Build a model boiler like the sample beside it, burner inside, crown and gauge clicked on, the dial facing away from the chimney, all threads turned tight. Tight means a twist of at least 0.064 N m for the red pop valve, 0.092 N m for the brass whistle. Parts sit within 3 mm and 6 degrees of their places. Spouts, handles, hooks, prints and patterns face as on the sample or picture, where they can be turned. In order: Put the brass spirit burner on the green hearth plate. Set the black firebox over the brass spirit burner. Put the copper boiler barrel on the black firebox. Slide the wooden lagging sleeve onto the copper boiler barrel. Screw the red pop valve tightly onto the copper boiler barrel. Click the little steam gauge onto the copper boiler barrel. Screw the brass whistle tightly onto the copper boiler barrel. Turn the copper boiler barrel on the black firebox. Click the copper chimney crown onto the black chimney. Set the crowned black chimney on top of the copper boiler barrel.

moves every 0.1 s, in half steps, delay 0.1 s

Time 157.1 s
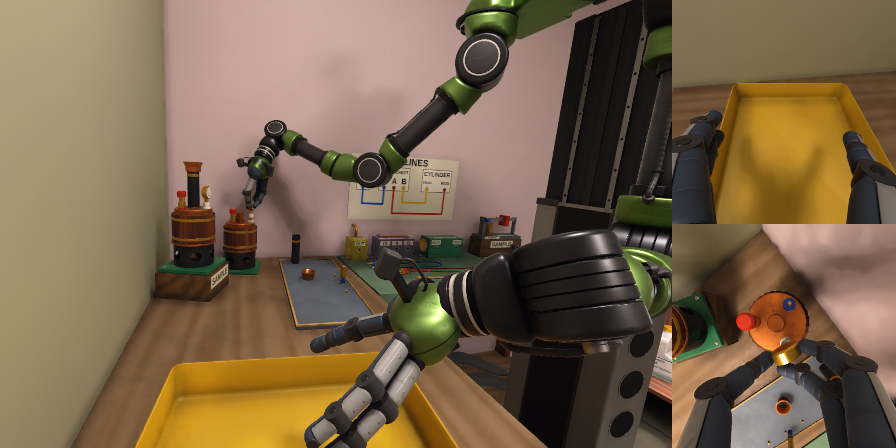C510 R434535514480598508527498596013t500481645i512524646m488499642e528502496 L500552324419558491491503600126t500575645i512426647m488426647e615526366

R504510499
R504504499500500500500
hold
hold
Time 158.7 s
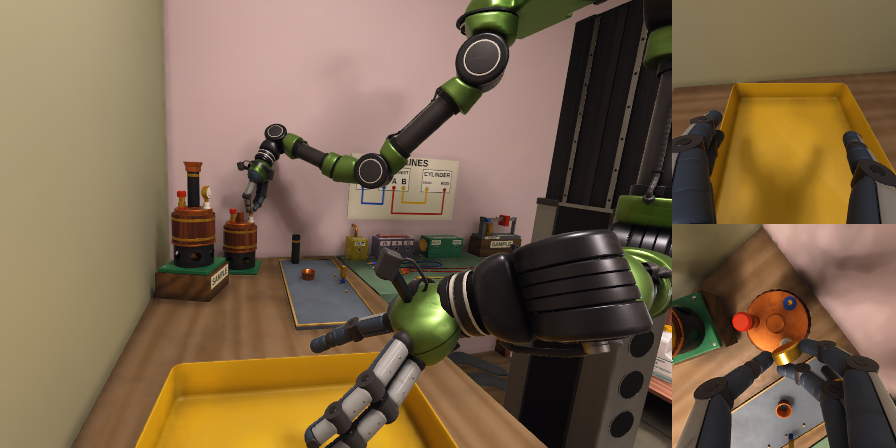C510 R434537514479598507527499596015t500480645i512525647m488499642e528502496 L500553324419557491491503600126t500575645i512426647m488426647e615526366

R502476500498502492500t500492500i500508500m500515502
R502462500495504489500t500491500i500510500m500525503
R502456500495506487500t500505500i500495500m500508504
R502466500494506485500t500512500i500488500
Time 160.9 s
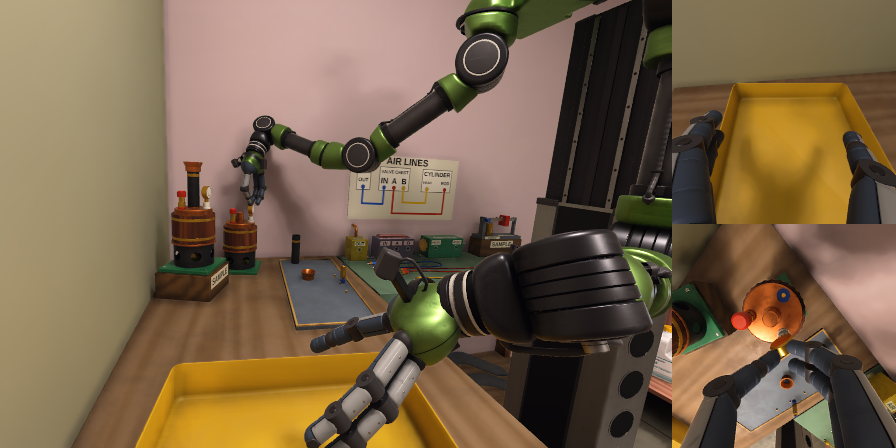C510 R434532515500600501534500594007t500487645i512511646m488511647e519492500 L500552324419557491491503600126t500575645i512426647m488426647e615526366

R503520497i500501501
R503524497
R503528497498500499500
R504534499i500501502
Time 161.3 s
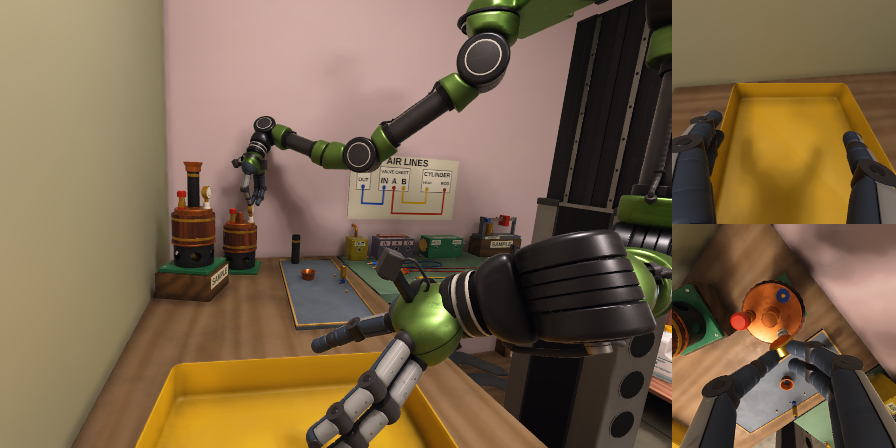C510 R434532515499600501534499594008t500486646i512511645m488511647e519492500 L501552324419557491491503600126t500575645i512426647m488426647e615526366

R504538499
R500500500500500498500i500501503
Ri500502504
R500500498
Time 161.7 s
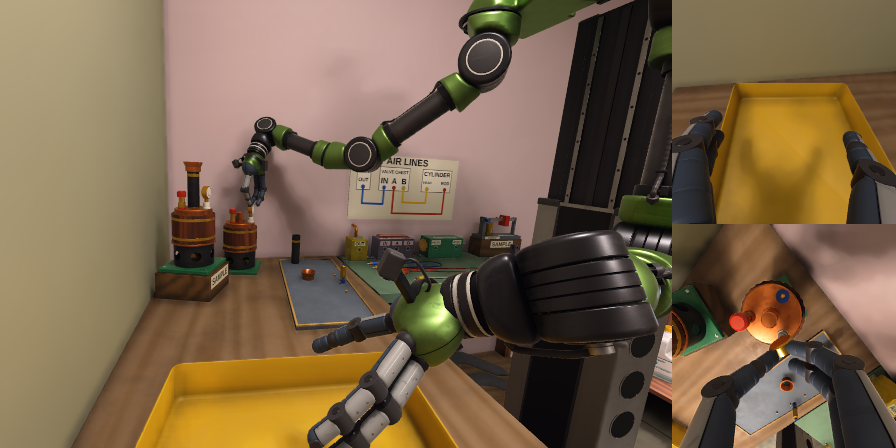C510 R434533515498600501534500594008t500486646i512511645m488511647e519492500 L501552324419557491491503600126t500575645i512426647m488426647e614526365

hold
hold
Ri500498500
R508494498
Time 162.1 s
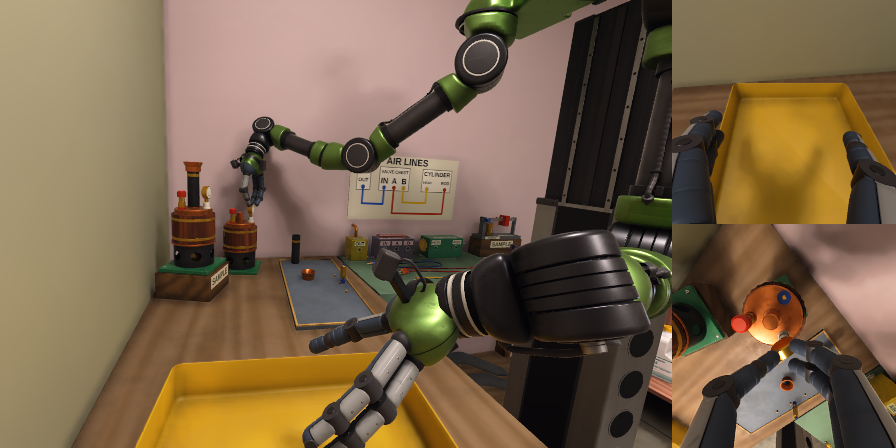C510 R433533515499600501534500594009t500487645i512515649m488511647e519492500 L500553324419558491491503600126t500575645i512426647m488426647e615527366

R506480499498500499500i500498499
R509470496500498500500i500497499
R520476487503494505500i500498498
R530492481511488512500
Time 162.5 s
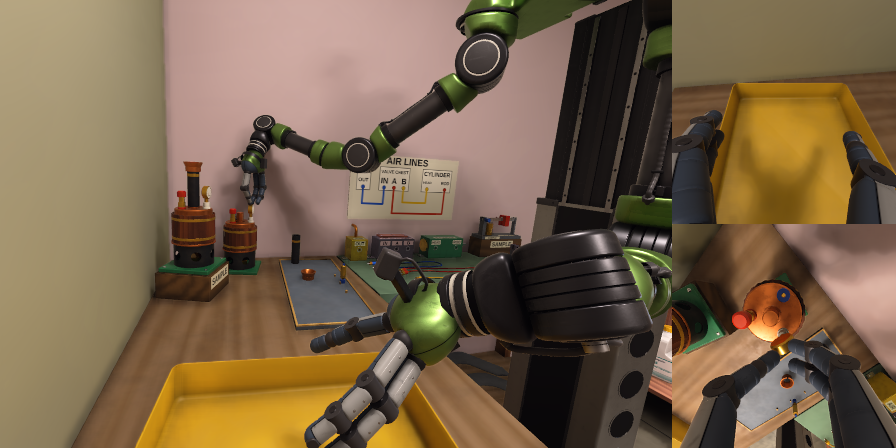C510 R434531515500600500534500594008t500487646i512513648m488511647e519492500 L500552324419558491491503600126t500575645i512426647m488426647e615526366

R536506479517480519500i500500499
R535510484522476524500
R532514486524472525500
R530514489526470523500
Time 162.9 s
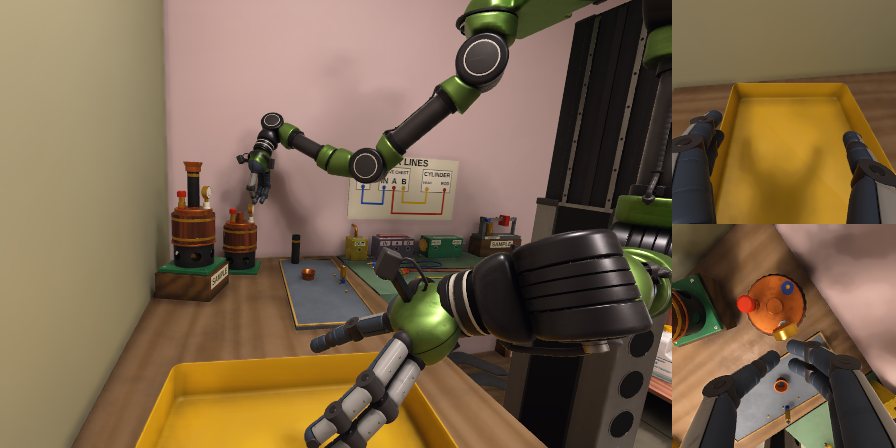C510 R438530512490599508525495597007t500487646i512512647m488511647e526500496 L500552324419558491491503600126t500575645i512426647m488426647e615526366

R530514489528468522500
R530514487528466522500t500494500i500506500m500506500
R532516486527466520500t500492500i500508500m500508500
R532514488527466518500t500493500i500507500
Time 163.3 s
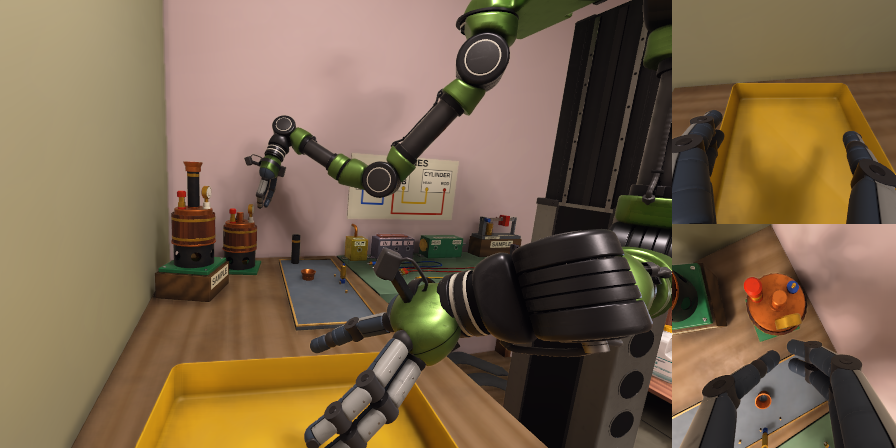C510 R443533510474594520509482598009t500486646i512513647m488512647e535509491 L500552324419558491491503600126t500575645i512426647m488426647e615526366

R533514490527466518500
R533514490526464516500
R532516488528464516500
R532514488528464514500
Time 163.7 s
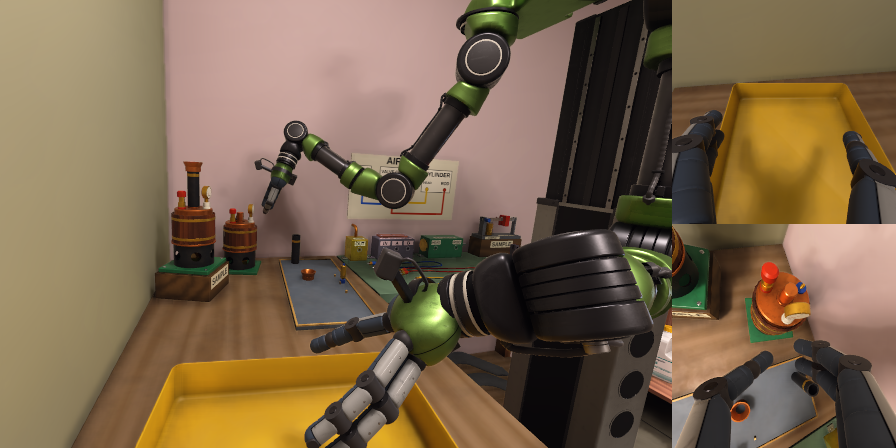C510 R447535509459587527492467594023t500479646i512519647m488519647e545515486 L500552324419558491491503600126t500575645i512426647m488426647e615526366

R533514490528464514500
R533514490527464512500
R533514490527464510500
R533514490529462510500
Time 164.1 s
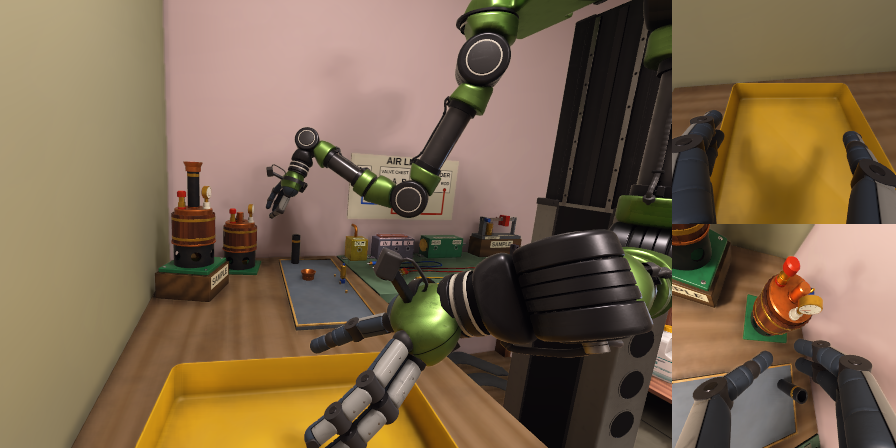C510 R452538507446578531476451584023t500479646i512519647m488519647e554520482 L500553324419558491491503600126t500575645i512426647m488426647e615526366

R533514490529462510500
R533514490529462508500
R533514490526462506500
R533512492528462504500
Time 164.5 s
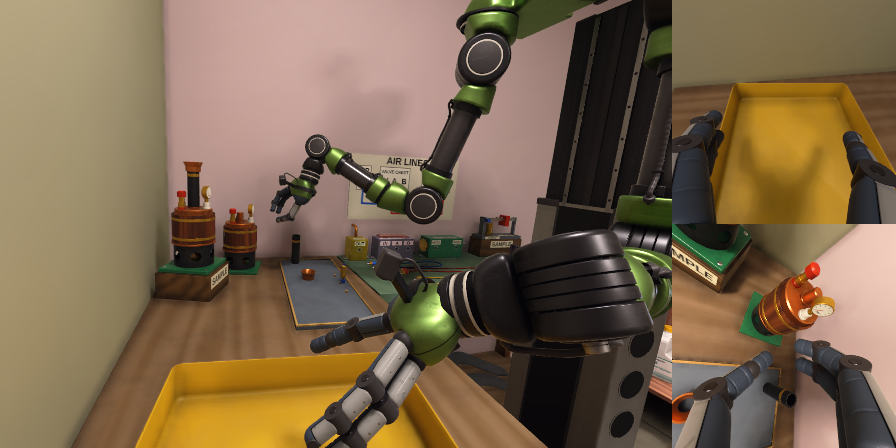C510 R457540506435570530462436567023t500479646i512519647m488519647e564523479 L500553324419557491491503600126t500575645i512426647m488426647e615526366

R533512492528462504500
R533512492527460502500
R533514492527460502500
R531512493527460500500
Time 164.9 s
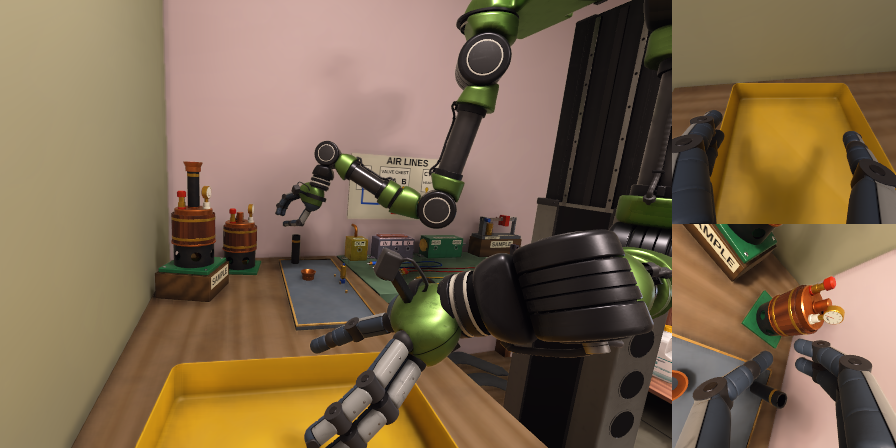C510 R462543504427564524451426546023t500479646i512519647m488519647e572525477 L500553324419557491491503600126t500575645i512426647m488426647e615526366

R531512493526460498500
R531510493526460498500
R532512495526460496500
R530512495522464497500
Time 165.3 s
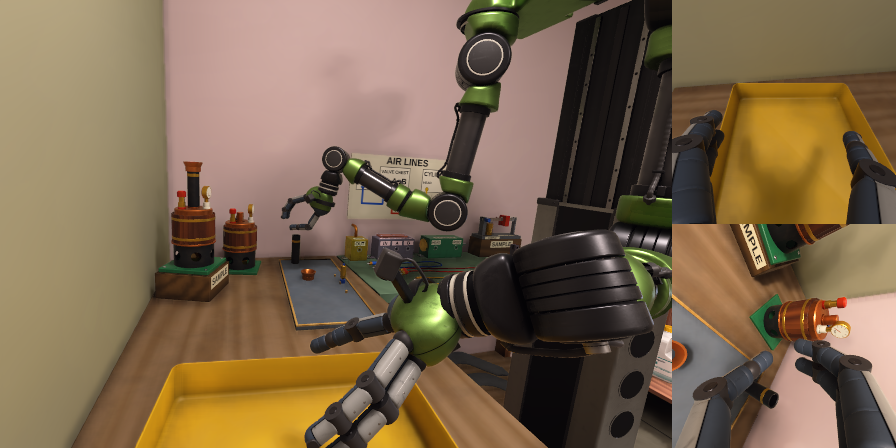C510 R467545503422561516442421521023t500479646i512519647m488519647e578526475 L500553324419557491491503600126t500575645i512426647m488426647e615526366

R519506495516476496500
R512502497
hold
hold
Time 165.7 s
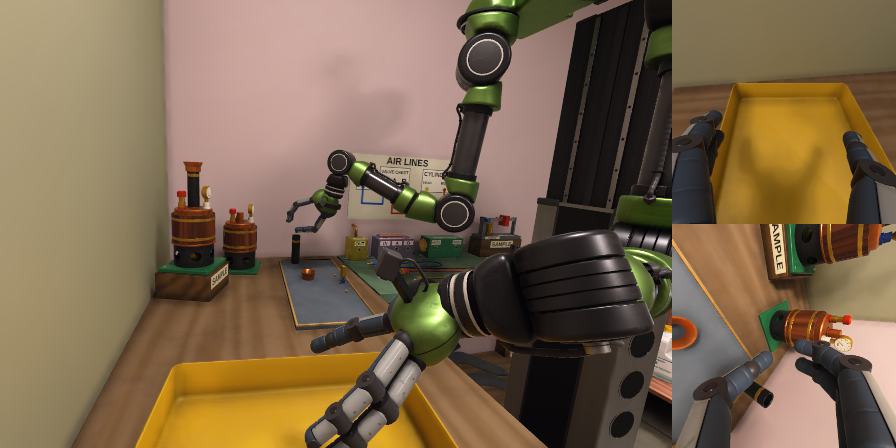C510 R471546502422561510439421503023t500479646i512519647m488519647e582526474 L501552324419557491491503600126t500575645i512426647m488426647e615526366

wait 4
R500498502
hold
hold
hold
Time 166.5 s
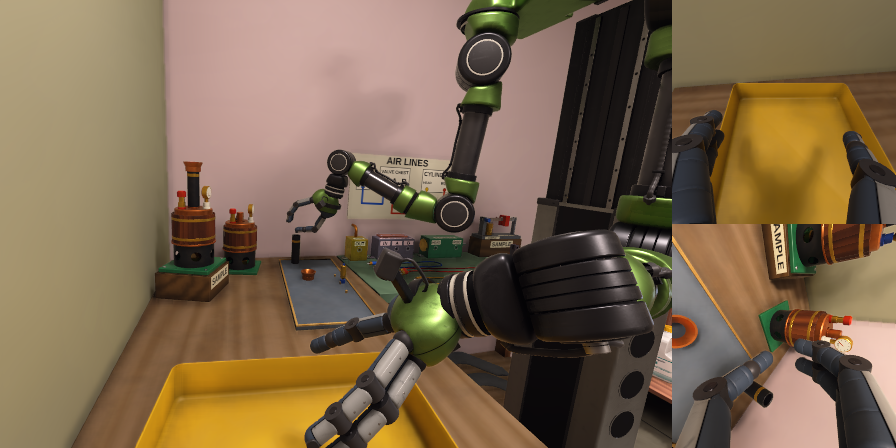C510 R470546502422561510439421503023t500479646i512519647m488519647e582526474 L500553324419558491491503600126t500575645i512426647m488426647e615526366

R512502497508488498500
R521506495516474496500
R529510493521464495500
R532510495525460492500
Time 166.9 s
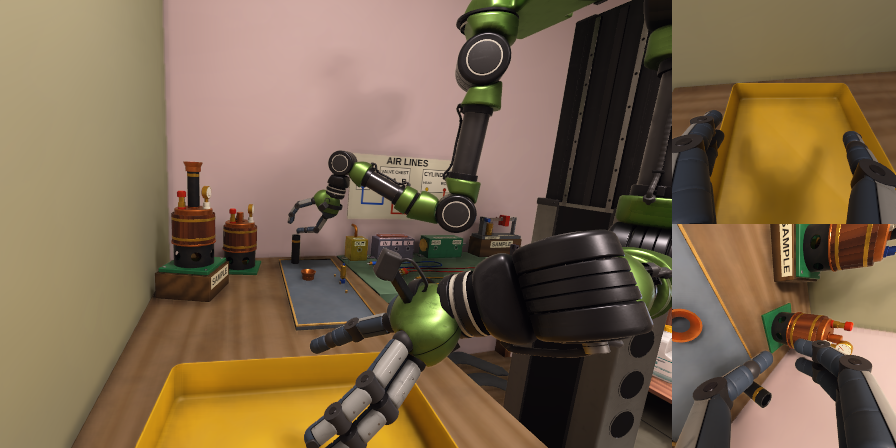C510 R472547501422562506438422494023t500479646i512519647m488519647e583526474 L500553324419558491491503600126t500575645i512426647m488426647e615526366

R533510492524460490500
R531510493524460488500
R531510493524460488500
R531510493523460486500
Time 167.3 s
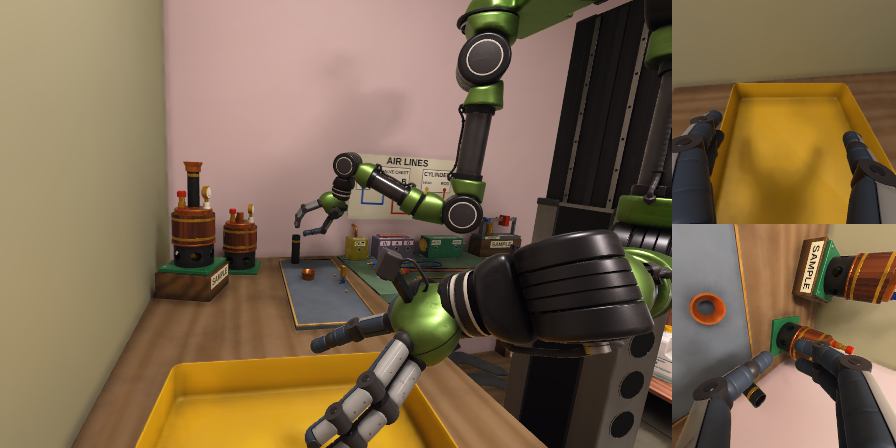C510 R477549500425566497438428468023t500479646i512519647m488519647e586526473 L501553324419557491491503600126t500575645i512426647m488426647e615526366

R531508493523460486500
R529508493523460484500
R529508493521462485500
R529510493521462483500
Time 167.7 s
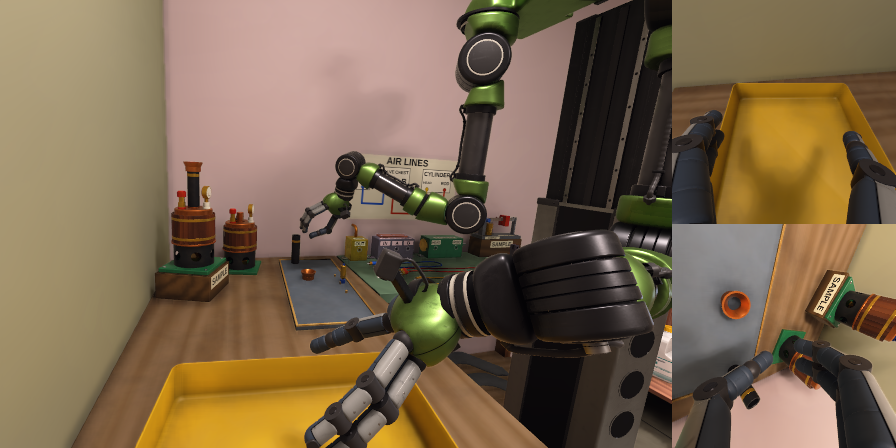C510 R483551498434574489444441442023t500479646i512519647m488519647e589526472 L501553324419557491491503600126t500575645i512426647m488426647e615526366

R529510493521462483500
R529508493522462480500
R529508491522462480500
R529508491522462480500
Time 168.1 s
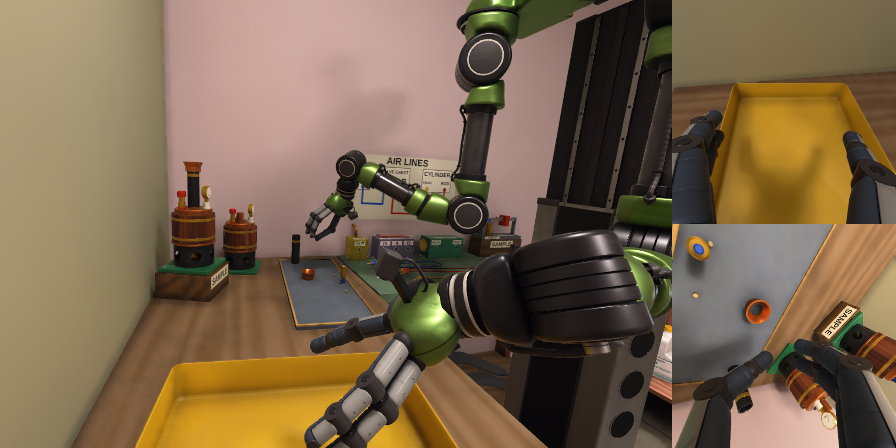C510 R487553497444581485452453426023t500479646i512519647m488519647e589526472 L500553324419557491491503600126t500575645i512426647m488426647e615526366

R529508491520462479500
R529508493520464479500
R529508491519464477500
R529510491519464477500
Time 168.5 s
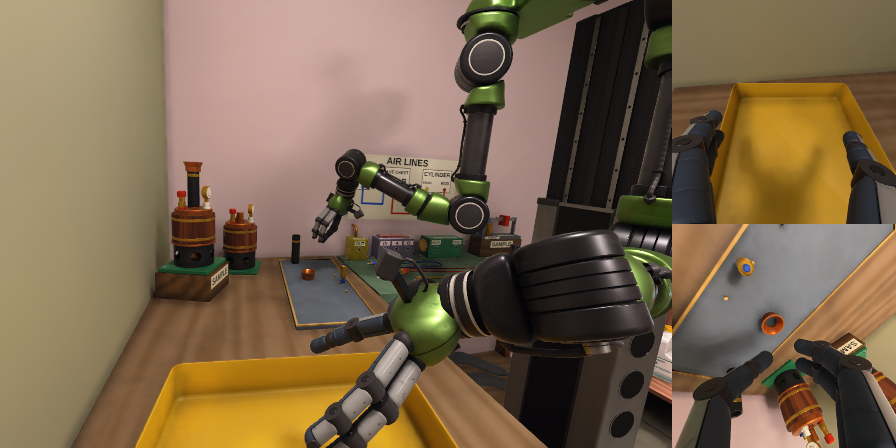C510 R492554496458589485465468412023t500479646i512519647m488519647e590526472 L500553324419557491491503600126t500575645i512426647m488426647e615526366

R529510491519464475500
R529508491519464475500
R529508491518464473500
R528510489518464473500
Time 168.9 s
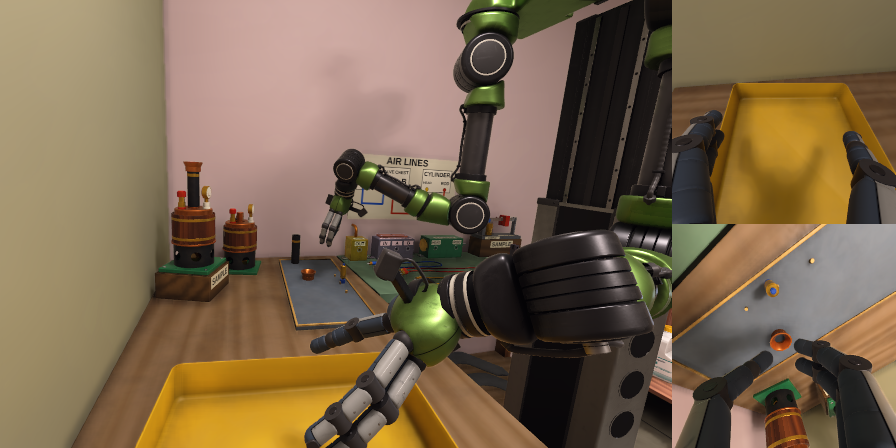C510 R497556494474596488481482403023t500479646i512519647m488519647e590526472 L500553324419558491491503600126t500575645i512426647m488426647e615526366

R529510491518466471500
R529510491518468473500
R537514489517472475500
R544518486513476478500
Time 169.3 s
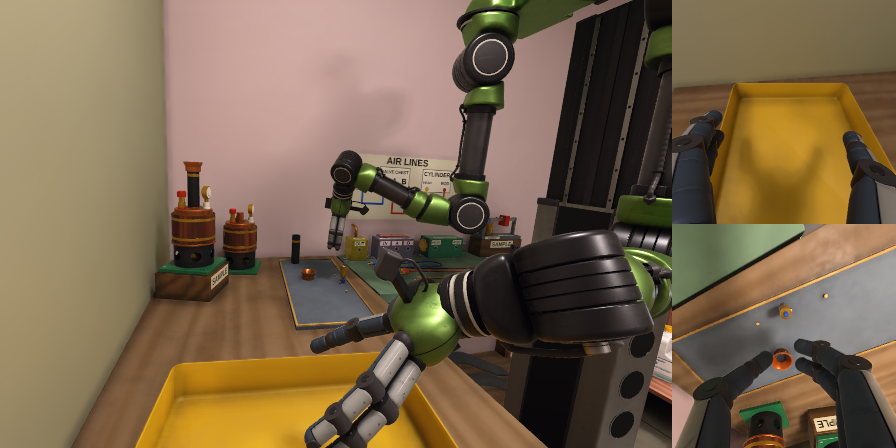C510 R502558493492600495499495400023t500479646i512519647m488519647e589526473 L500553324419558491491503600126t500575645i512426647m488426647e615526366

R546522485509484486500
R542522488
hold
R516508496
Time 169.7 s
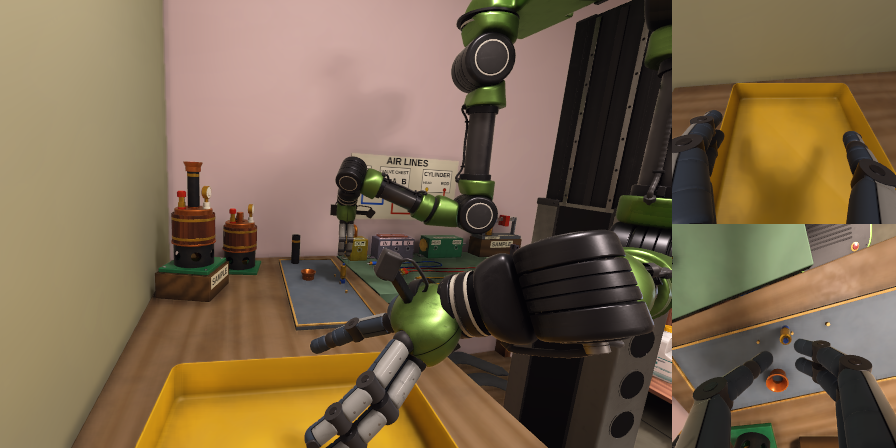C510 R510562490500600500508500400023t500479646i512519647m488519647e594526473 L501553324419557491491503600126t500575645i512426647m488426647e615526366

R506502499
hold
hold
hold
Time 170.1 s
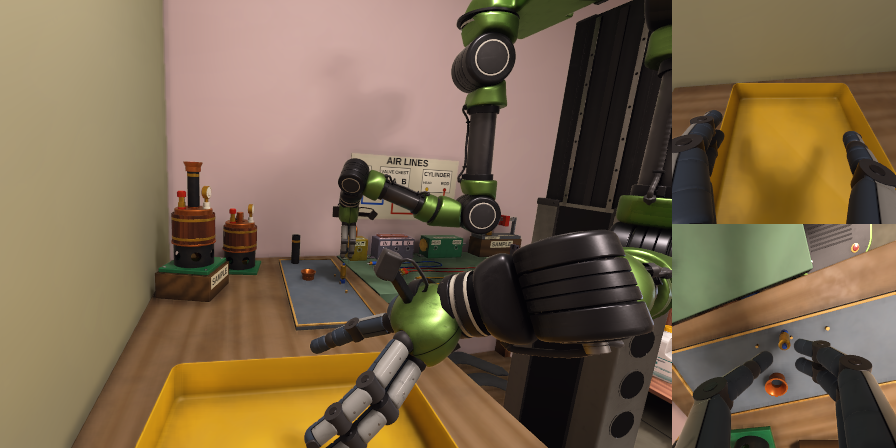C510 R510563490500600500508500400023t500479646i512519647m488519647e596526473 L500553324419558491491503600126t500575645i512426647m488426647e614526366

R500514502
R499528502
R497546503
R496552501t500504500i500495500m500495500
R498552500t500505500
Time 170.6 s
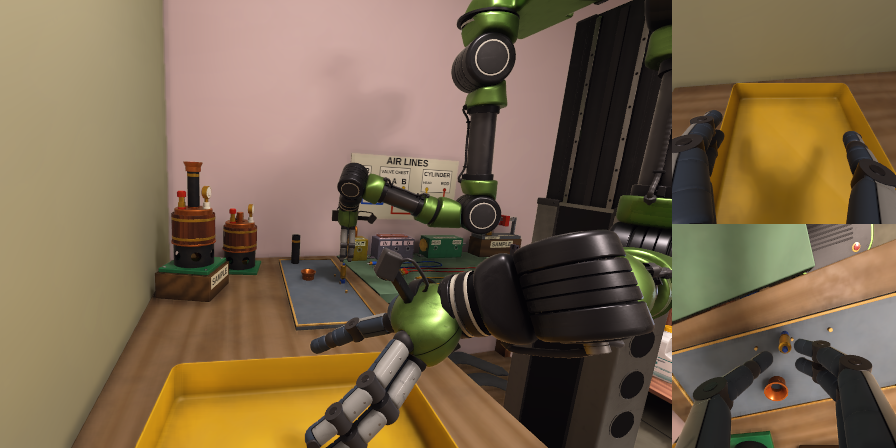C510 R510566490500600500508500400023t500479646i512519647m488519647e596526473 L501553324419557491491503600126t500575645i512426647m488426647e615526366

R500542500t500505500i500495500m500495500
R502526500t500505500i500494500m500494500
Rt500505500i500495500m500494500
Rt500505500i500494500m500494500
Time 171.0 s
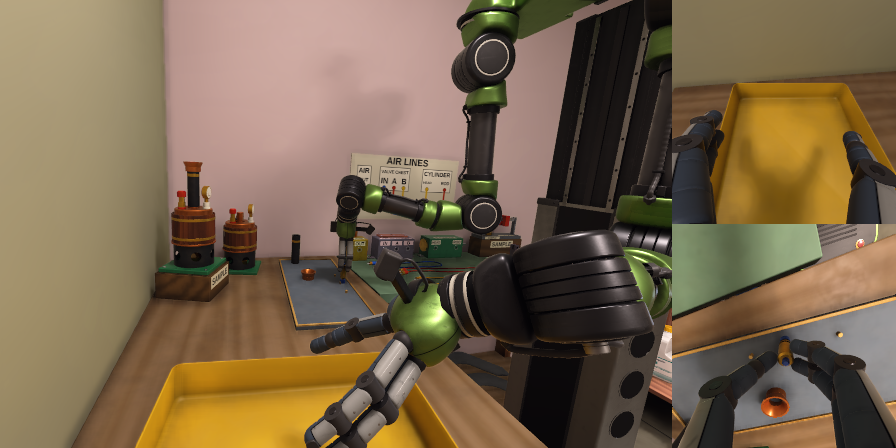C510 R510574490500600500508500400012t500484646i512514647m488514647e597526473 L500553324419558491491503600126t500575645i512426647m488426647e614526366

Rt500501499i500498499m500499499
Rt500505498i500496498m500496498
R502502501t500509496i500493497m500493497
Rt500511495i500492496m500492496
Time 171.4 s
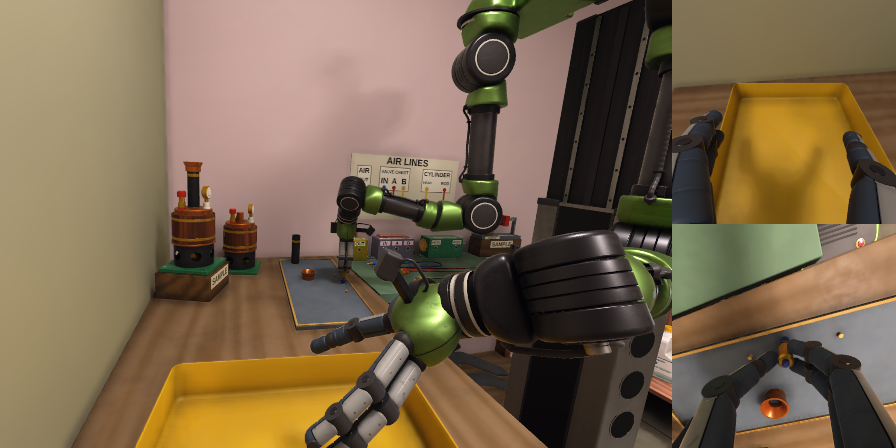C510 R510574490500600500508500400009t500486646i512512647m488512647e597526473 L501553324419557491491503600126t500575645i512426647m488426647e615526366

Ri500492497
Rt500510496i500492497m500492497
hold
R500490500
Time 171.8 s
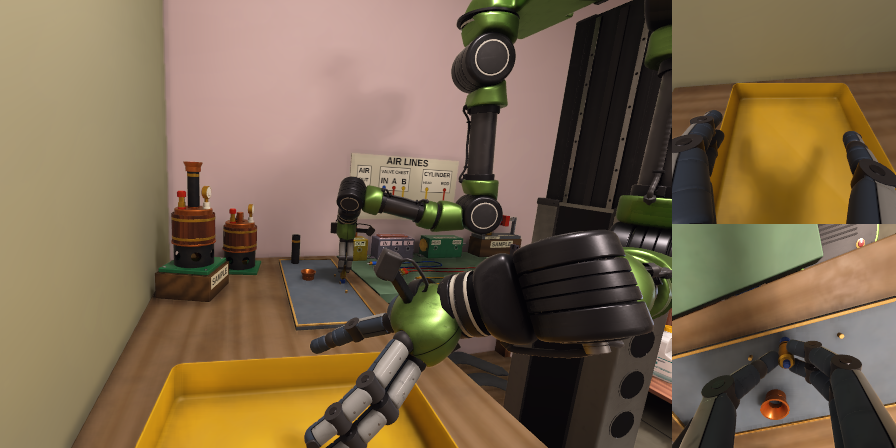C510 R510575490500600500508500400007t500488645i512511646m488511646e597526473 L500553324419557491491503600126t500575645i512426647m488426647e614526366

R500476500500500502500
R493454504502498508500
R481434508504496516500
R462418515508494525500
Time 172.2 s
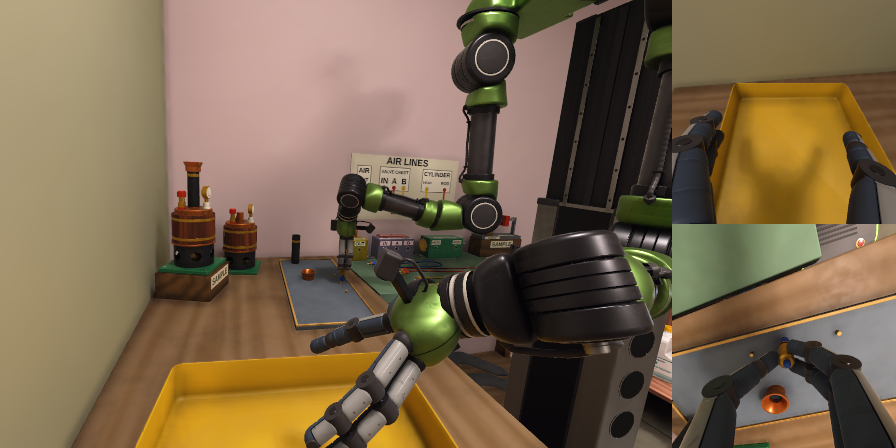C510 R509572490499600500508500400007t500488645i512511646m488511647e597526473 L500553324419558491491503600126t500575645i512426647m488426647e614526366

R441408522510492533500
R424406526513492536500
R415406530513490538500
R409410534513490538500
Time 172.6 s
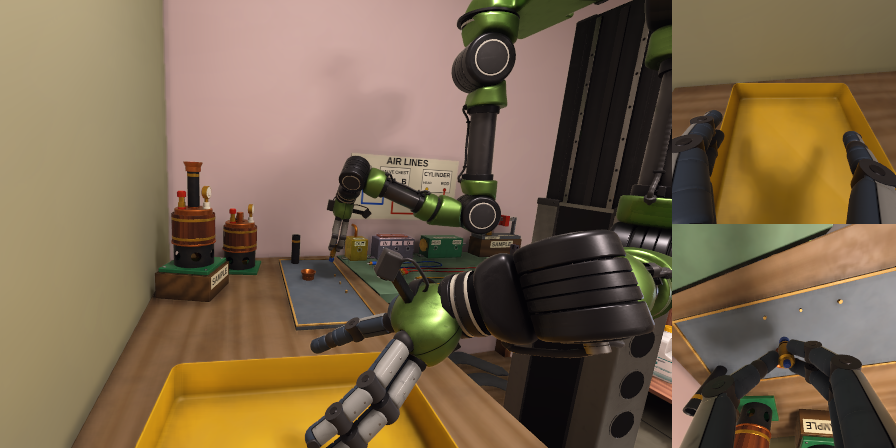C510 R500557493482598504511506401007t500488645i512511646m488511647e595526473 L501552324419557491491503600126t500575645i512426647m488426647e615526366

R405412535513490536500
R403418535512492532500
R400420536511492528500
R398424536511492522500
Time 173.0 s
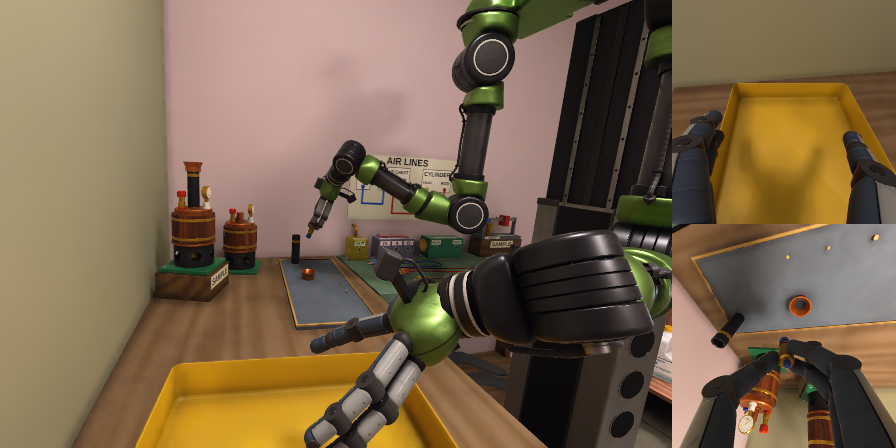C510 R483542499462592510515516402007t500488645i512511646m488511647e587526473 L500553324419557491491503600126t500575645i512426647m488426647e614526366

R396426537510490514500
R392428538507490503500
R388430541502490491500
R386434541500492482500
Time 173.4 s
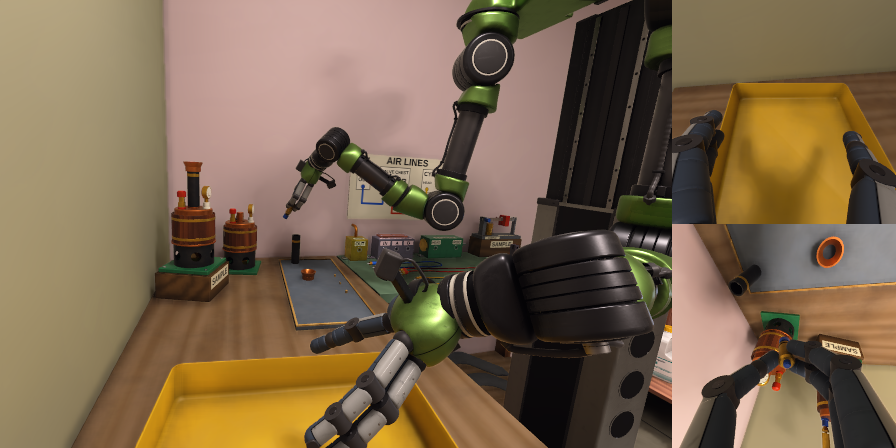C510 R465530505454588512518523404007t500488645i512511646m488511647e570525474 L500553324419557491491503600126t500575645i512426647m488426647e615526366

R383440542496492476500
R380448541495492470500
R377456543494490466500
R379474543493490463500
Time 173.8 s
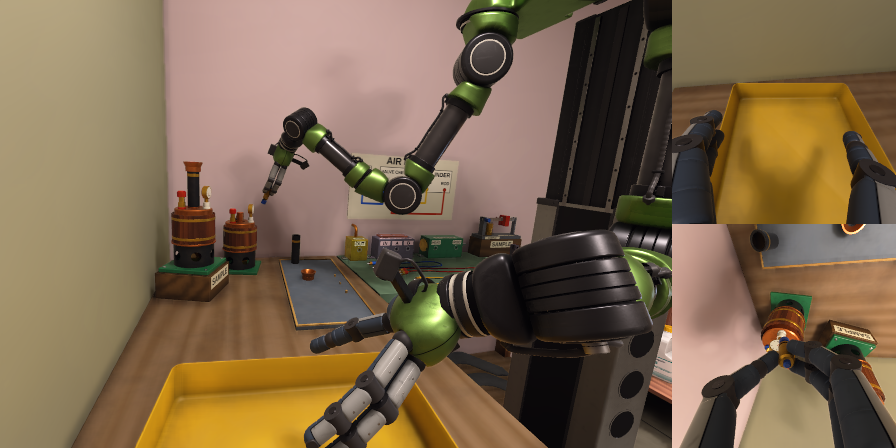C510 R445521512465593509526519405007t500488645i512511646m488511647e543515479 L500553324419558491491503600126t500575645i512426647m488426647e615526366

R381498543493490463500
R398526536492492465500
R424552526493492469500
R454562515494494475500
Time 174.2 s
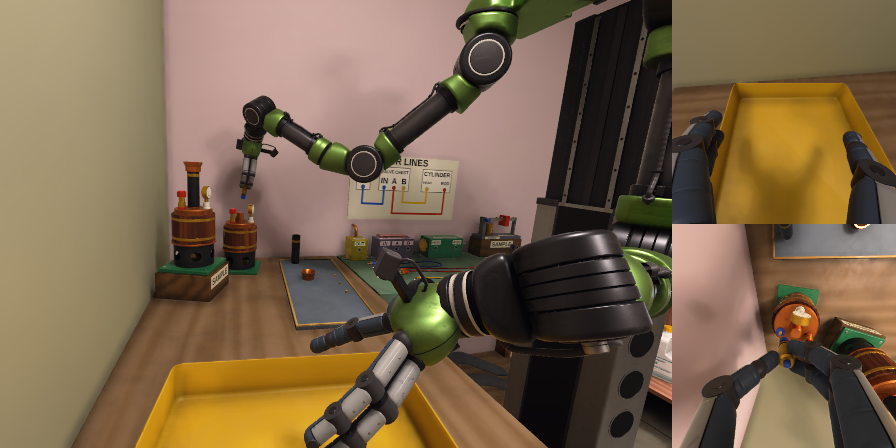C510 R423521520489599503535506406007t500488645i512511647m488511647e514491487 L500553324419558491491503600126t500575645i512426647m488426647e615526366

R479558507495494481500
R494540501497496488500
R502520500
hold
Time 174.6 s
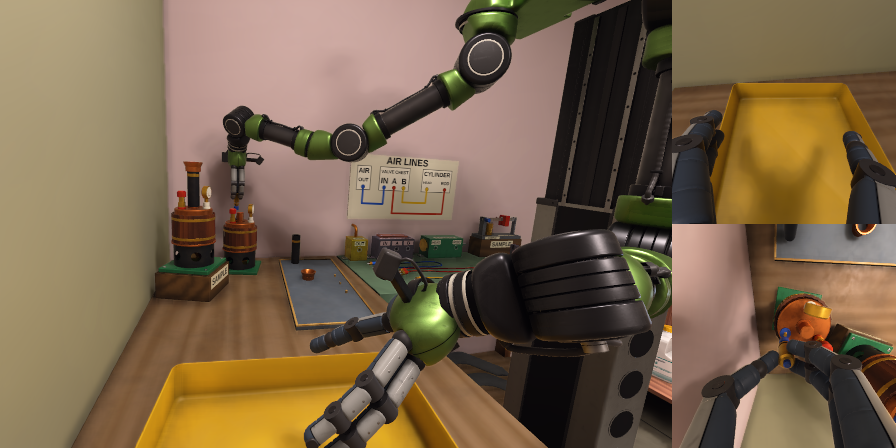C510 R419529522500600500538500407007t500488645i512511647m488511647e510484488 L500553324419558491491503600126t500575645i512426647m488426647e615526366

hold
hold
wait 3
R505498497
hold
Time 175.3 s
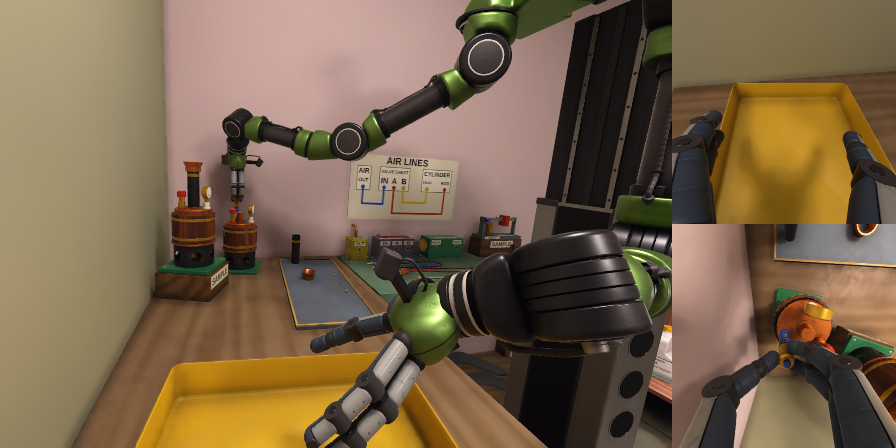C510 R419530522501600500538499408007t500488645i512511647m488511647e510484488 L500553324419558491491503600126t500575645i512426647m488426647e615526366

hold
Rt500509497i500491497m500491497
hold
hold
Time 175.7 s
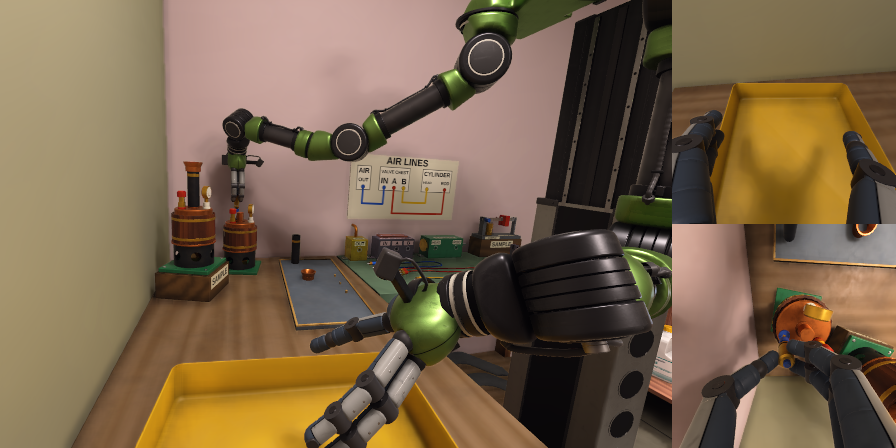C510 R419530521501600500538500408007t500487645i512511647m488511647e510484488 L500553324419558491491503600126t500575645i512426647m488426647e615526366

R502504501496500499500
R503510503493500497500
R503514503493500497500
R502516501
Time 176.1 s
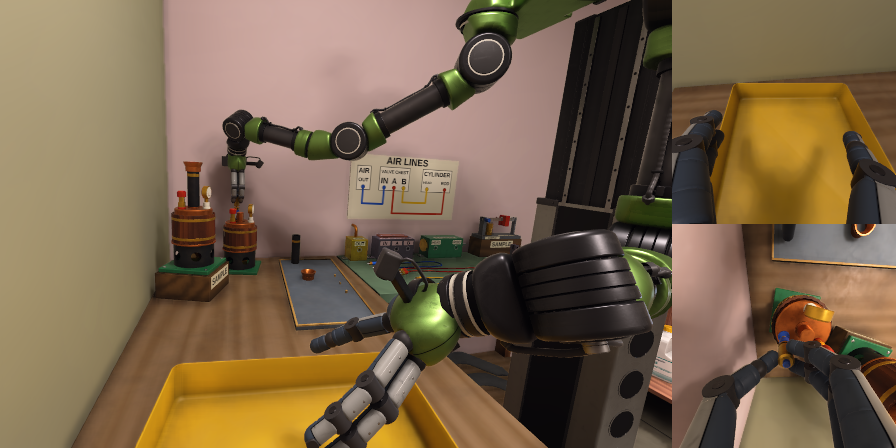C510 R419532522502600497538497408007t500487645i512511647m488511647e509483489 L500553324419558491491503600126t500575645i512426647m488426647e615526366

R504516499498500499500
R504514499
R504508499
hold
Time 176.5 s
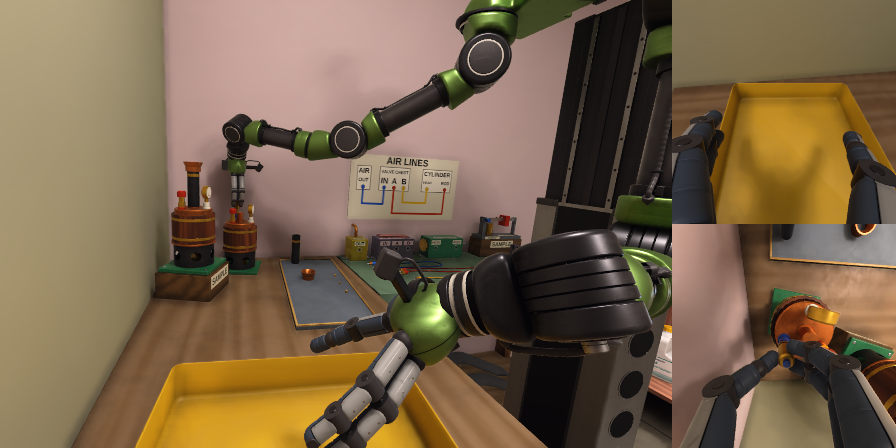C510 R419535522503600496538495408006t500487645i512511647m488511647e509482490 L500553324419558491491503600126t500575645i512426647m488426647e615526366

hold
hold
R504502499500544500500
R504504499502580500500t500508497i500493497m500493497
R504500499506576501500t500503499i500498499m500498499
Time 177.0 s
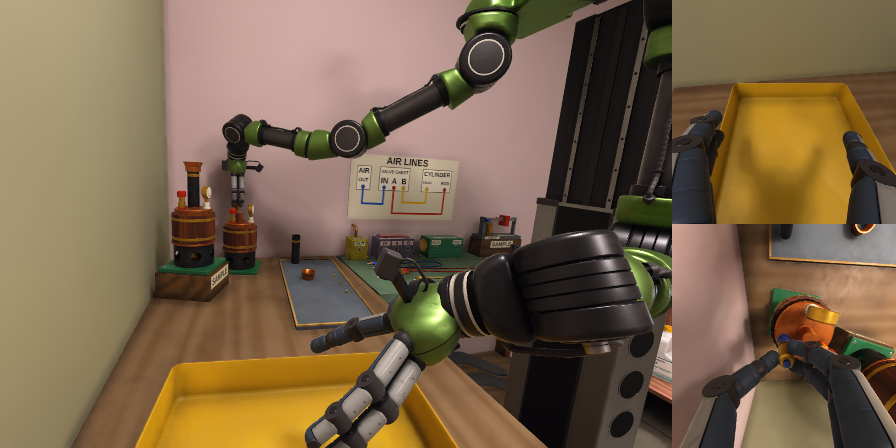C510 R419535522502600495533495406006t500487645i512511647m488511647e508481490 L501552324419557491491503600126t500575645i512426647m488426647e615526366

R503498497511538504500t500499500i500501500m500501500
R501496498509476504500t500498500i500502500m500502500
R501496498505426503500t500496500i500503500m500503500
R500496500502392501500t500496500i500504500m500504500
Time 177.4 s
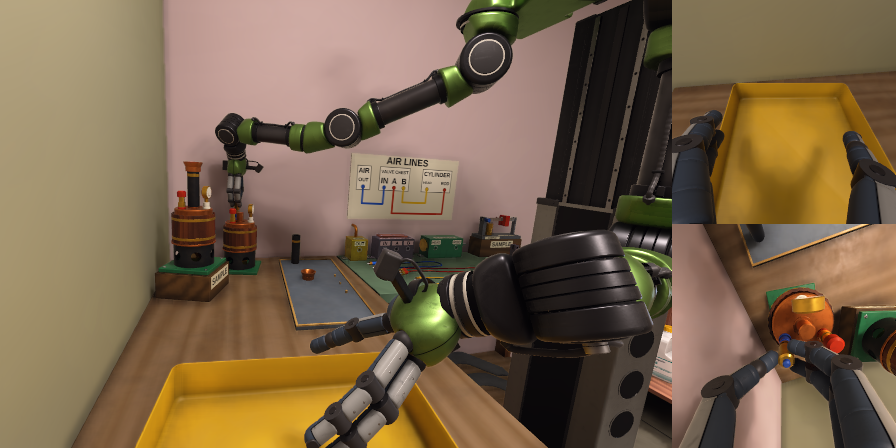C510 R419535522500600499507499400009t500486645i512513647m488512647e505476489 L500553324419558491491503600126t500575645i512426647m488426647e615526366

R502496500500378500500t500499500i500499500m500495500
R502496500500374502500i500499500m500495500
R501498498500380502500t500500501i500499500
R503506497503414503500t500499500m500497500
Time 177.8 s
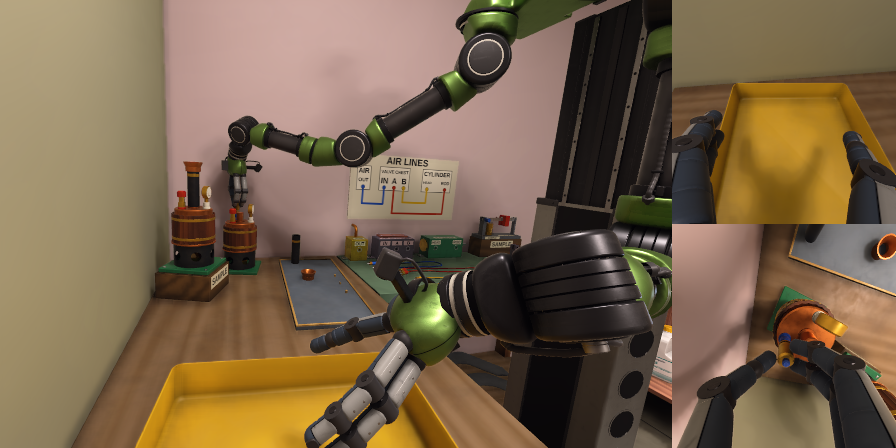C510 R419535521501600499567499426012t500483645i512514647m488511647e514489490 L500552324419558491491503600126t500575645i512426647m488426647e615526366

R504512499500460502500t500504498i500496498m500497498
R504512501500524502500t500509496i500492497m500494497
R503506503500576500500t500512495i500490496m500492496
R503500503500610500500
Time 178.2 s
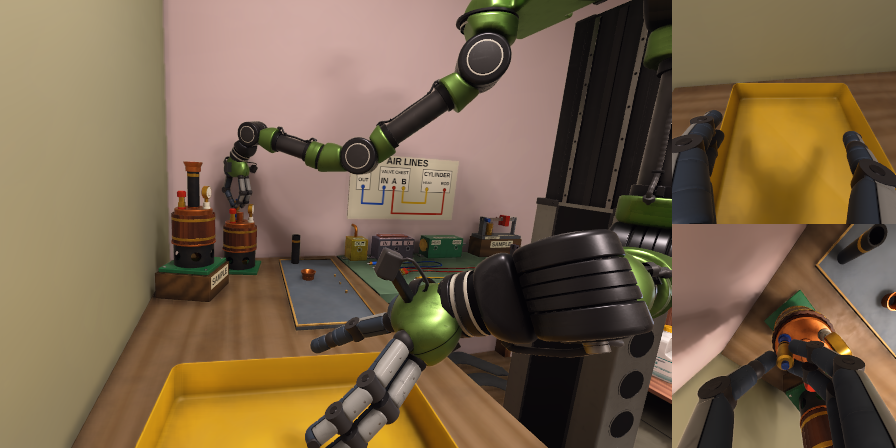C510 R419536521500600500587500450008t500485644i512513646m488508646e517492491 L501552324419557491491503600126t500575645i512426647m488426647e615526366

R503500503500624500500t500509497
R505498503502628500500i500493498
R507498503502622500500t500506498i500494498m500495498
R507492503504586499500t500502499i500498499m500498499
